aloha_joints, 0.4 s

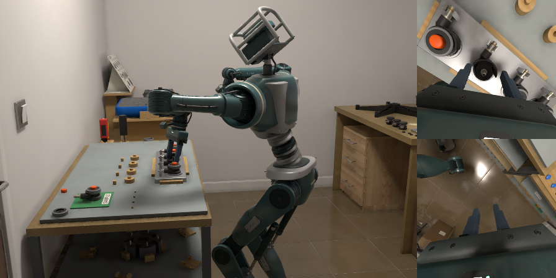R joints 125 72 -116 123 -77 91 -42, 360 -308 173, 0 0 -100, 100 1 0, 31. L joints 103 53 -113 131 -103 86 137, 361 233 74, 13 21 -97, 86 -51 0, 66. Torso joints 340. Base. Camera -632 1692 585, 47 -85 -24, -87 -49 -2
[1.791, 0.934, -1.966, 2.287, -1.790, 1.499, 2.400, 0.60, 2.177, 1.261, -2.020, 2.143, -1.350, 1.592, -0.736, 0.28, 0.340, 0.000, 0.000, 0.000]

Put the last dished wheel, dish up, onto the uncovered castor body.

[1.900, 0.991, -1.927, 2.149, -1.690, 1.554, 2.158, 0.60, 2.177, 1.261, -2.021, 2.143, -1.351, 1.592, -0.736, 0.28, 0.340, 0.000, 0.000, 0.000]
